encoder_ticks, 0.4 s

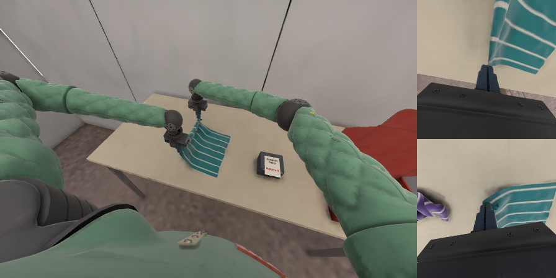R joints 78 -5 -93 64 79 -83 70, 805 303 112, 0 -1 -100, 1 -100 1, 1. L joints 91 67 -116 135 72 -72 71, 510 303 120, -1 0 -100, 0 -100 0, 2. Torso joints 760. Base. Head 17 49. Camera 139 30 716, 62 19 -76, 30 -96 0
2934,1986,991,2775,2951,1102,2844,1,3087,2815,724,3584,2863,1225,2851,2,760,0,0,2048,2243,2602

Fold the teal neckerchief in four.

2918,1947,989,2720,2940,1114,2830,3,3071,2844,717,3568,2845,1241,2815,3,760,0,0,2048,2242,2602
